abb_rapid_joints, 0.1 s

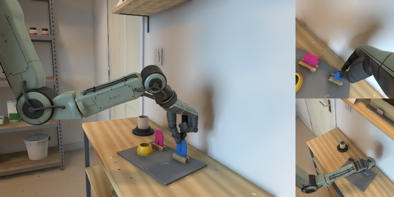R joints 31 11 99 19 -73 -28, 604 -213 910, 7 0 -100, 100 -3 7, 0, tips 20 47 149, 22 66 150, 8 52 89, -13 49 80. Torso joints 730. Camera 68 -763 1201, 57 80 -19, 82 -58 1
MoveAbsJ [30.6,10.9,98.6,19.2,-73.4,-28.3], vmax, fine, tool0;
g_MoveTo 0.0;
Set_thumb [19.6,46.9,149.1];
Set_index [22.1,66.0,150.5];
Set_middle [8.1,52.3,89.3];
Set_ring [-13.1,48.6,79.5];
Set_torso [730.0];

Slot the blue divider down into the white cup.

MoveAbsJ [30.6,10.9,98.7,19.3,-73.5,-28.2], vmax, fine, tool0;
Set_thumb [21.6,63.0,143.1];
Set_index [25.1,50.5,144.5];
Set_middle [8.1,51.8,85.2];
Set_ring [-13.1,48.6,76.1];
